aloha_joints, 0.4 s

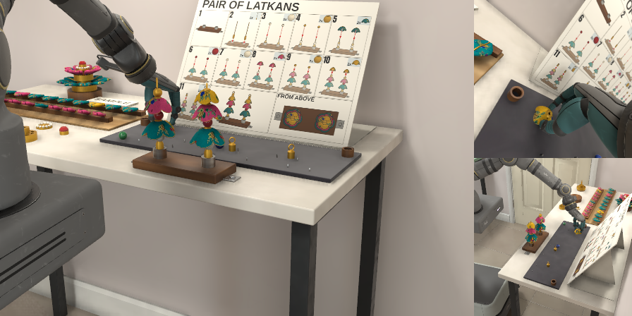R joints -28 58 -24 71 -18 30 64, 651 69 28, 1 -1 -100, 85 -53 2, 14, tips 13 21 104, 13 58 106, 5 37 60. Torso joints 464. Camera -422 -512 344, 89 35 -31, 36 -93 0
[-0.489, 1.007, -0.421, 1.232, -0.307, 0.524, 1.125, 0.17, 0.013, 0.021, 0.104, 0.013, 0.058, 0.106, 0.005, 0.037, 0.060, 0.464]

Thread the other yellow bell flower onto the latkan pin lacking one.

[-0.356, 1.074, -0.335, 1.072, -0.291, 0.535, 0.974, 0.13, 0.013, 0.024, 0.105, 0.013, 0.057, 0.105, 0.005, 0.037, 0.060, 0.464]
